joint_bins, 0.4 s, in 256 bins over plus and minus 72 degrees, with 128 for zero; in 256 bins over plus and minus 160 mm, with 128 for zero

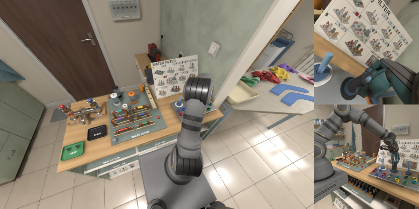R joints 24 35 -26 96 65 33 -77, 476 -312 945, 0 1 -100, 97 -26 -1, 31, tips 12 15 105, 18 59 106, 3 59 105. Torso joints 577. Base. Head -19 51. Camera 12 133 1543, 60 -20 -78, -32 -95 0

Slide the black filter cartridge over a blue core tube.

116 116 120 132 114 128 148 151 128 122 128 128 137 128 128 135 128 128 128 128 128 128 128
